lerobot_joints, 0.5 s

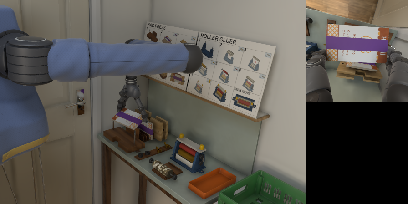R joints 88 27 -95 104 -84 -9 81, 744 -50 181, 9 -1 -100, 7 100 0, 152, tips 0 -95 174, 15 93 176, -15 95 175. Torso joints 801. Base. Camera -421 -1088 837, 74 57 -35, 63 -78 5
{"j1.pos": 88.0, "j2.pos": 26.5, "j3.pos": -95.2, "j4.pos": 103.5, "j5.pos": -83.7, "j6.pos": -8.6, "j7.pos": 80.7, "grip.pos": 100, "thumb_x.pos": 0.0, "thumb_y.pos": -95.1, "thumb_z.pos": 174.3, "index_x.pos": 15.2, "index_y.pos": 93.5, "index_z.pos": 175.8, "middle_x.pos": -15.2, "middle_y.pos": 95.3, "middle_z.pos": 175.0, "t1.pos": 800.9, "forward.pos": 0.0, "left.pos": 0.0, "turn_left.pos": 0.0}

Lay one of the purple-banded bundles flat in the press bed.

{"j1.pos": 88.6, "j2.pos": 25.4, "j3.pos": -96.3, "j4.pos": 101.2, "j5.pos": -82.9, "j6.pos": -5.9, "j7.pos": 81.1, "grip.pos": 100, "thumb_x.pos": 0.0, "thumb_y.pos": -83.0, "thumb_z.pos": 178.8, "index_x.pos": 15.2, "index_y.pos": 84.5, "index_z.pos": 179.1, "middle_x.pos": -15.2, "middle_y.pos": 84.1, "middle_z.pos": 179.4, "t1.pos": 800.5, "forward.pos": 0.0, "left.pos": 0.1, "turn_left.pos": 0.0}
